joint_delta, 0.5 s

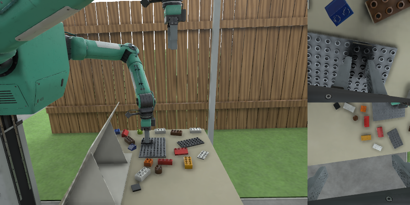R joints 113 15 -91 84 -68 97 -110, 578 7 504, 0 0 -100, 0 100 0, 110. L joints 82 45 -124 110 67 -56 73, 465 235 32, 0 1 -100, 4 100 1, 25. Torso joints 708. Base. Camera 512 -731 521, -1 96 -29, 100 0 -4

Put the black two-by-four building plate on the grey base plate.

R499499500497500500498500 L485493501484494508498475 B500500500
